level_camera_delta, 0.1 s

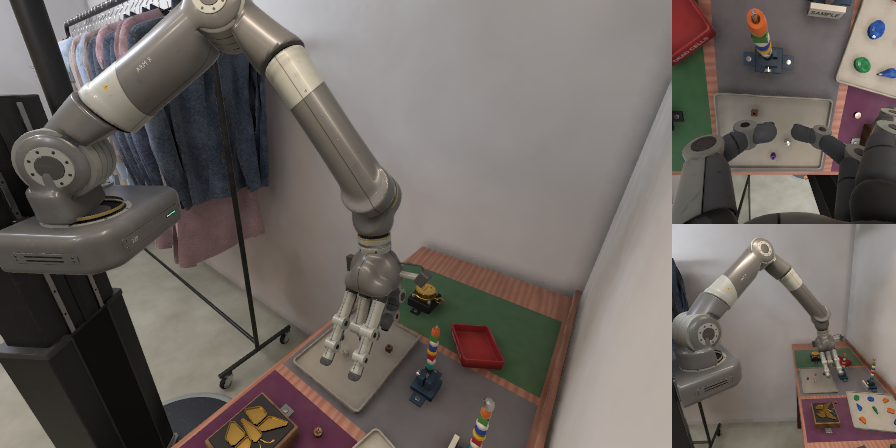R 85 449 457, 9 98 -15, -64 -6 -76, 17, tips 0 -21 158, 30 122 159, 0 19 160, -30 122 159. Base. Camera 1431, 0 42 91, 100 0 0

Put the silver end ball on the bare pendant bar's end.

R463529517509488507501t500499500i500503497m500500500r500503497 B500500500
